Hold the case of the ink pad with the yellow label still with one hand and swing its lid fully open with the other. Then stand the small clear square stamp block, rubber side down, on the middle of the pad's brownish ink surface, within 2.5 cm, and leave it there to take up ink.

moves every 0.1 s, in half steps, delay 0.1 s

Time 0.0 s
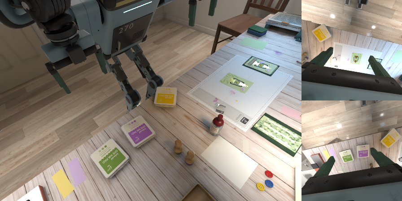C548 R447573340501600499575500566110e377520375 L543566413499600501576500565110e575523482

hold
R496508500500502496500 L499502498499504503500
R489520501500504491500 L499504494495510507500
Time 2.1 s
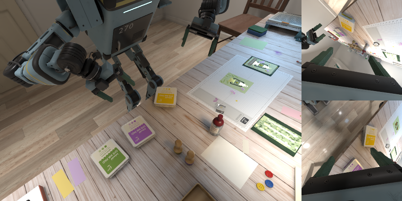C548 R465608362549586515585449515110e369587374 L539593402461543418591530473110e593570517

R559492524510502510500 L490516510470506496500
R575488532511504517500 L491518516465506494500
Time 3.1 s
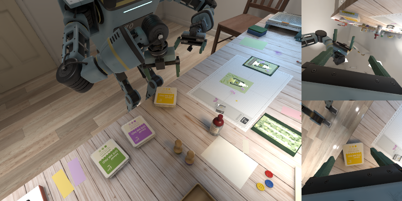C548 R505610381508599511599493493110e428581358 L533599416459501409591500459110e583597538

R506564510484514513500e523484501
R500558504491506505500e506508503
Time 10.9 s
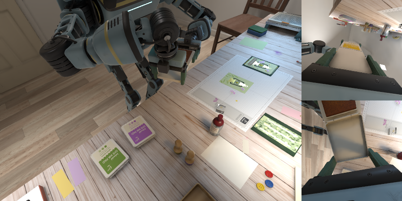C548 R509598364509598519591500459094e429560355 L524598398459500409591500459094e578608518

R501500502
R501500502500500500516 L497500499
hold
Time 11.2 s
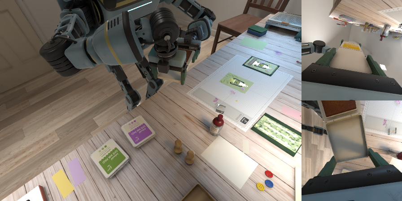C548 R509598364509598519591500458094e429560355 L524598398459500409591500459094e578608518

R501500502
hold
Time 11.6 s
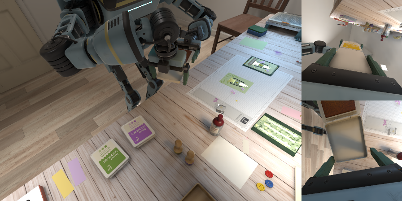C548 R509598364509598519591500458110e430560355 L523598398458500409591500458094e579607517

R520496544489500504500
R531494565482500508500
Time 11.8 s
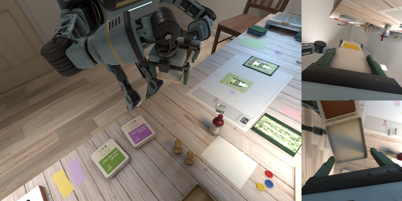C548 R511598367508598516591500459110e433559356 L523598398458500409591500458094e579607517

R535494576478500510500
R538494582480500509500e573472524
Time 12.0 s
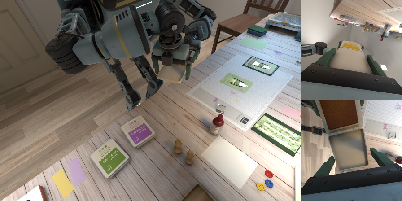C548 R513597373505599511591500458110e436558357 L523598398458500409591500458094e579607517

R535498576485500506500
R528500560493500504500
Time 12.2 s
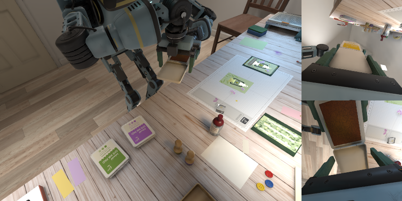C548 R518596384501600502591500458110e447554361 L523598398458500409591500458094e579607517

R519504542
R509502520500500500500
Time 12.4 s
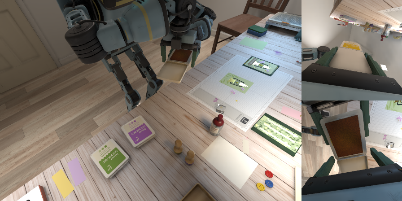C548 R521597388500600500591500458110e450554362 L523598398458500409591500458094e579607518

hold
R500500500
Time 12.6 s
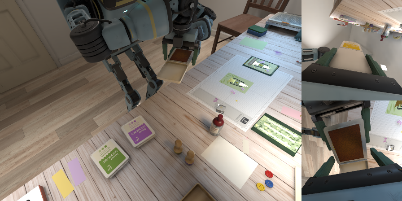C548 R522597391500600500591500458110e452554363 L523599398458500409591500458094e579607518

R500500500500500500472
hold
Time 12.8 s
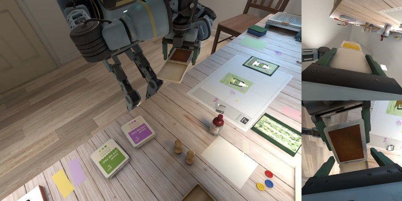C548 R522597391500600500591500458110e452554363 L523598398458500409591500458094e579607518

hold
hold
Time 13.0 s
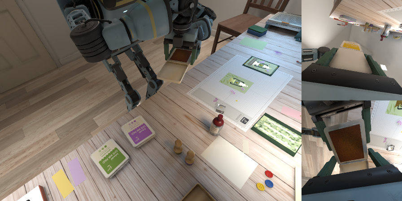C548 R522597391500600500591500458094e452554363 L524599398458500409591500458094e579607518

hold
hold
L498500501500502500516
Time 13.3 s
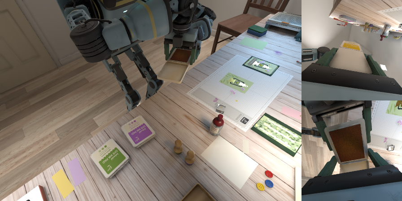C548 R522597391499600500591500458093e452554363 L524598398458500409591500458094e579607518

hold
L500500500500500500500
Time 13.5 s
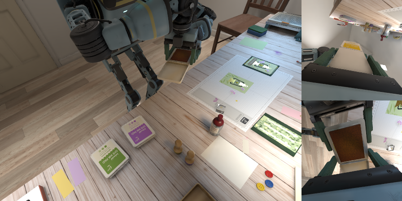C548 R522597391500600500591500458093e452554363 L523598398458500409591500458107e579607518

L500500500
R498498492 L503500510
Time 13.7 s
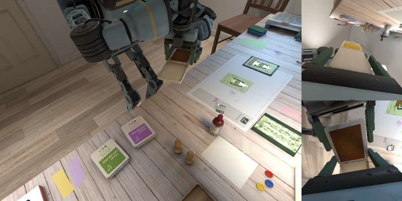C548 R522597391500600500591500458093e452554363 L523598398458500409591500458110e579607518

R490496478 L512500525
R482496464500498500500 L517500539
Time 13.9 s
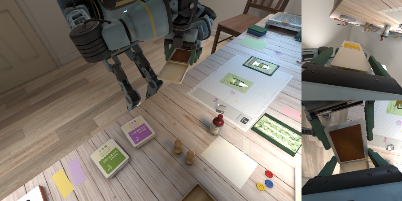C548 R521597389500600500591500458093e450554362 L524598401458500409591500458110e579606520

R477500451500494500500 L519500542
R473520444500486500500 L514500533
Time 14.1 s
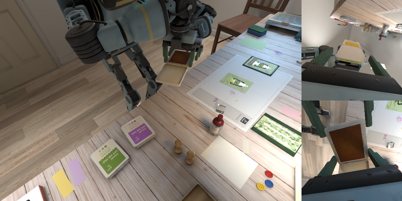C548 R519596386500600500591500460093e449554361 L526598404458500409591500458110e580605523

R472550442500474500500 L509500516
R470578441500464500500
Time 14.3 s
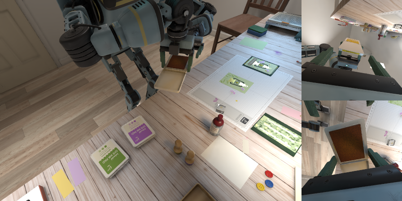C548 R516599379500600500594500466093e444555360 L527598407458500409591500458110e581603527

R470592441501456502500e457540488
R474594448501458502500e463538491
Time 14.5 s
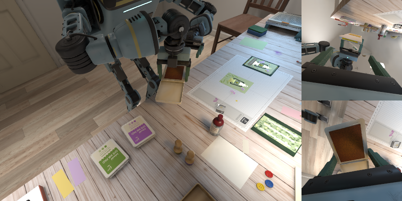C548 R512611371500600500599500484093e437562357 L527598407458500409591500458110e581603528

R478588457500464500500e472538495
R485576469500476500500e478534498
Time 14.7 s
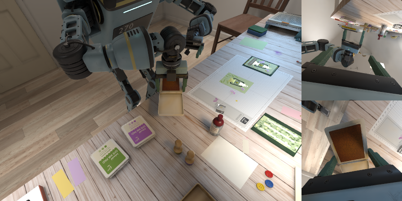C548 R510621367500600500600500498093e434566357 L527599407458500409591500458110e581603528

R491562484500488500500e489526501
R498544497
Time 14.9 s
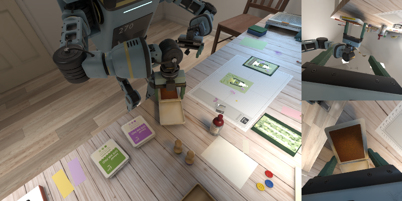C548 R509628364500600500600500503093e433569357 L527598407458500409591500458110e581603528

R500528500499498498500
R500514500
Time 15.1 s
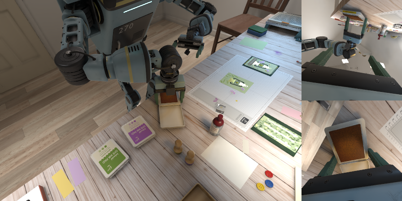C548 R509632364500600500600500504093e433571357 L527598407458500409591500458110e581603528

R500504500500500500500
R501502502500500500517
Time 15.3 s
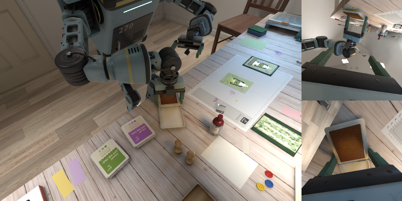C548 R509632364500600499600500504093e432571357 L527598407458500409591500458110e581603528

hold
R500500500
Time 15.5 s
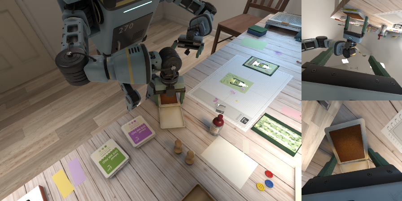C548 R509632364500600499600500504102e433571357 L527598407458500409591500458110e581603528

hold
hold
R500500500
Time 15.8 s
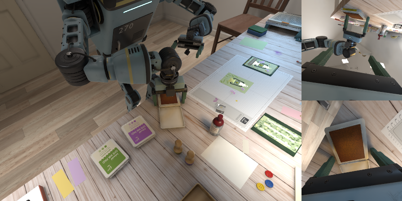C548 R509632364500600499600500504110e433571357 L527598407458500409591500458110e581603528

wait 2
R504480500500498500500
R512462498499494498460
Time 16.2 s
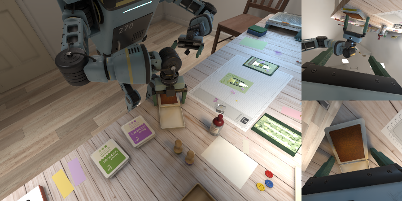C548 R509632364500600500600500504110e433571357 L527598407458500409591500458110e581603528

R537456489494478497460
R563466481490462494460
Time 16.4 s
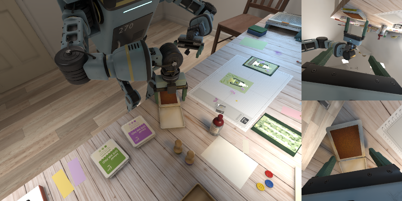C548 R512626363502600498599499511088e435568357 L527598407458500409591500458110e581603528

R588476477486448492472
R602482473484442491500e574480523
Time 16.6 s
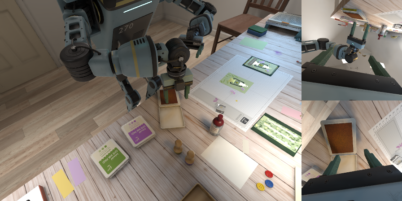C548 R519624362504600495597497524066e438568358 L527598407458500409591500458110e581603528

R606484473484440491500
R606484473483438489500
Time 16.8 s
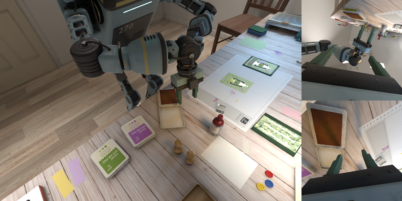C548 R530622359509599491589496545060e446566360 L527599407458500409591500458110e581603528

R605486474483438489500
R603488475483440489500
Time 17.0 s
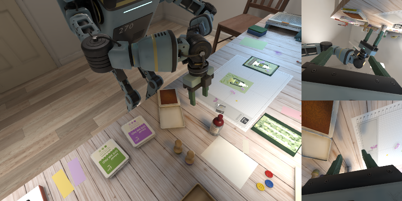C548 R541621356515598488576496564060e454565364 L527598407458500409591500458110e581603528

R591496479485446490500
R574508482486456492500
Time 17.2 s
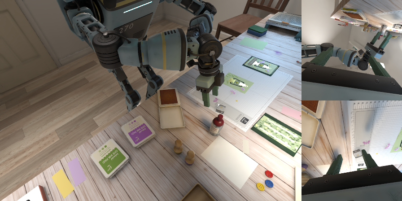C548 R554620353523596486557498582060e465565371 L527598407458500409591500458110e581603528

R544522489492474493500
R520530496496490497500
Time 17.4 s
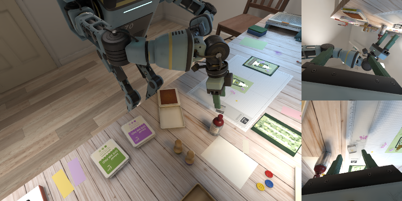C548 R559622352527595486548500588060e469566374 L527598407458500409591500458110e581603528

R505522497
hold
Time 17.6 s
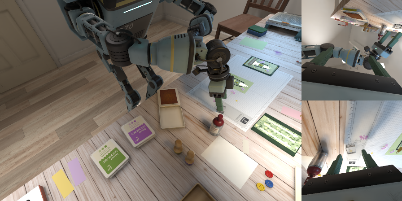C548 R560624352527595485547500588060e469567374 L527598407458500409591500458110e581603528

hold
hold
R499512498
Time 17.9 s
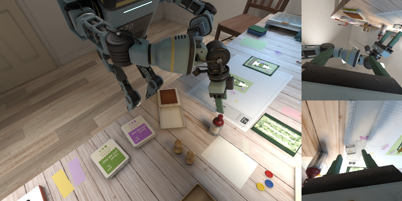C548 R560625352527595485547500588060e469568375 L527598407458500409591500458110e581603528

R501524497500502500500
R503530496500504500500e507508508
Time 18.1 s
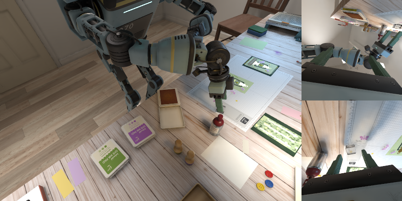C548 R560626352527595485547500588060e470569375 L527598407458500409591500458110e581603528

R503526496499504498500
R501516497
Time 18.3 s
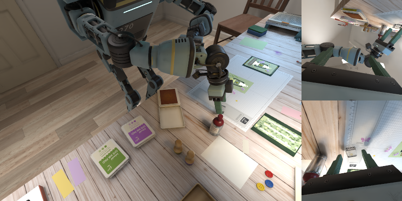C548 R560629351527595485548500588060e470569376 L527598407458500409591500458110e581603528

hold
hold
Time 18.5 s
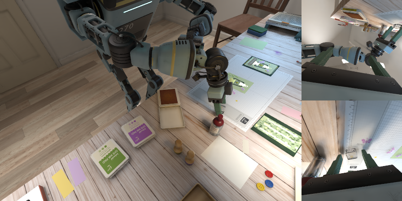C548 R560631351527595484549500587060e470570376 L527598407458500409591500458110e581603528

R500500500500500500461
hold
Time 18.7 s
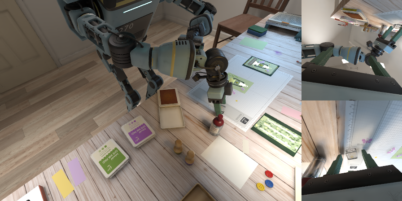C548 R560631351527595484549500587060e470570376 L527598407458500409591500458110e581603528

R500500500
hold
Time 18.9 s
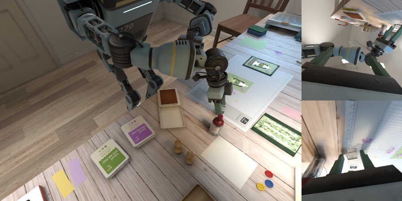C548 R560631351527595484549500587035e470570376 L527598407458500409591500458110e581603528

hold
hold
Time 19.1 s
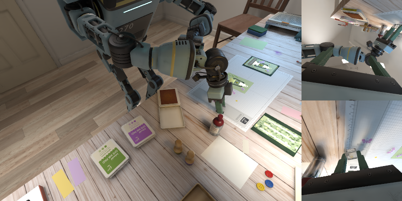C548 R560631351527595484549500587030e470570376 L527598407458500409591500458110e581603528

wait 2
R497480504
R491460509
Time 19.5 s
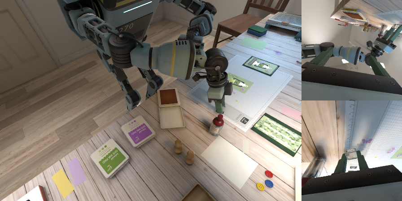C548 R560631351527595484549500587030e470570375 L527598407458500409591500458110e581603528

R477446529
R459446555501498502500 L500500500500500500460
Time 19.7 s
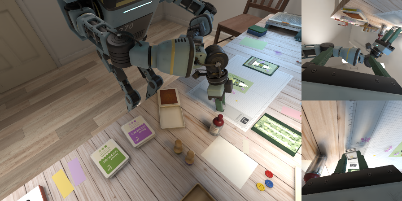C548 R559627352528595484549500587030e469568374 L527598407458500409591500458110e581603528

R443448575501496502500e445468458 L500500500500500500460
R433450585503494501500e437468460 L500500500500500500460
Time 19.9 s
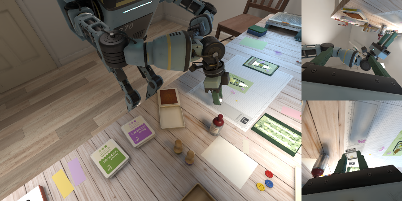C548 R556621357528595484549500587030e464566370 L527598407458500409591500458109e581603528

R426452594e443470467 L500500500500500500465
R424448599501496502500e455470477
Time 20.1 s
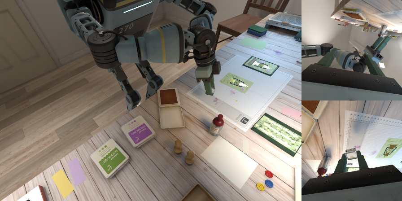C548 R547614369528595485546500589030e454560364 L528598407458500409591500458073e581603528

R424450599501494502500e463472482
R428450597501494502500e473474488
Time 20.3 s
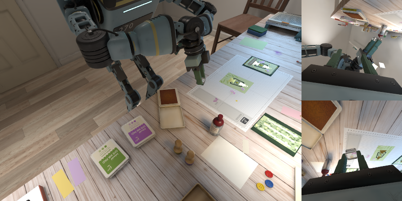C548 R539608379529595485545500589030e450557362 L528598407458500409591500458060e581603528

R438456591501496502500e485474494
R453462585e501474502
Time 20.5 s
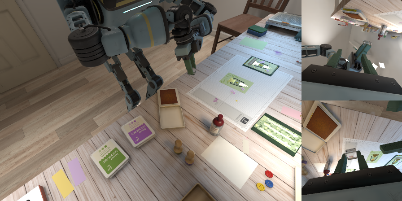C548 R531602389529595486543500590030e448555361 L527599407458500409591500458060e581603528

R480480575501498502500
R505494563
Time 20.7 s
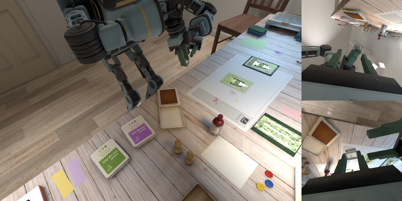C548 R528600396529595486543500590030e448553361 L527598407458500409591500458060e581603528

R519502551
R520502539
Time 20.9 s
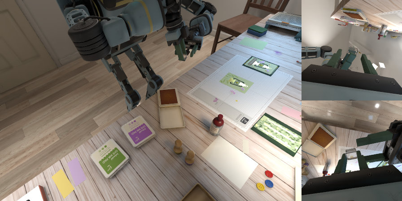C548 R528599403528595486542500591030e452552363 L527598407458500409591500458060e581603528

R511502524
hold
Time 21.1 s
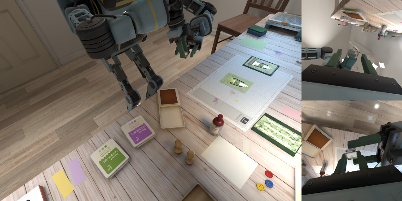C548 R530599407528595487542500591030e456552365 L528599407458500409591500458060e581603528

hold
hold
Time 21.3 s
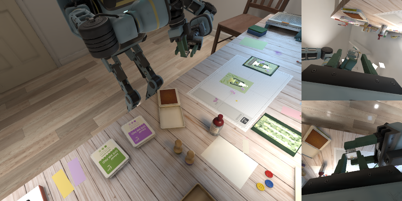C548 R530599408528595487542500591030e457553366 L527598407458500409591500458060e581603528

L500500500500500500461
hold
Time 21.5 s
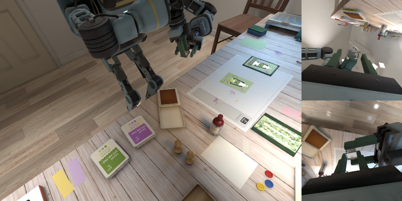C548 R530599408528595487542500591030e457553366 L528598407458500409591500458059e581603528

hold
hold
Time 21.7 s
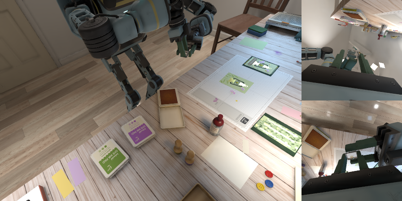C548 R530599408528595487542500591030e457553366 L528598407458500409591500458037e581603528

R502498499
hold
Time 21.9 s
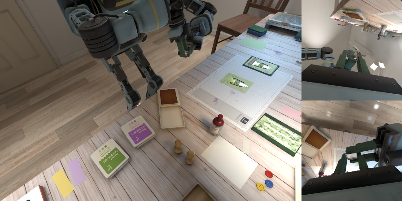C548 R530599409528595487542500591030e457553366 L528598407458500409591500458031e581603528

R502500499500500500522
hold
hold
